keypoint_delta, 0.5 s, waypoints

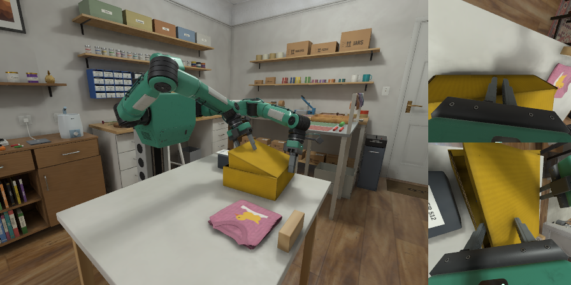R 158 269 910, 40 87 -29, 72 -49 -50, 64. L 332 329 810, -18 94 -30, -55 -35 -76, 12. Base. Camera 401, 0 25 97, 100 0 0

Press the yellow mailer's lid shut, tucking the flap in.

R496509503504502497508492495 L499501500501502503496499496 B500500500
